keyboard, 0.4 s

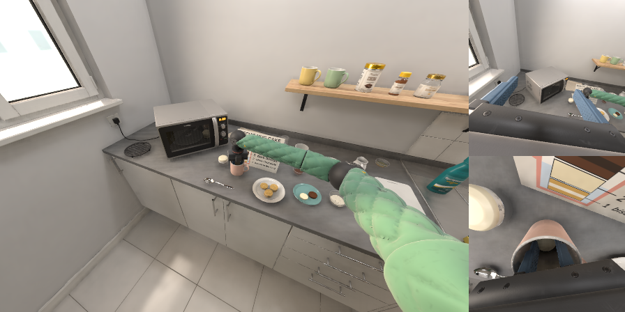R 21 650 709, 0 100 0, 99 0 13, 32. L -567 5 353, 28 20 94, 95 12 -30, 110. Base. Head -1 38. Camera 1592, 0 62 78, 100 0 0

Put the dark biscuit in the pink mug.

R> r49
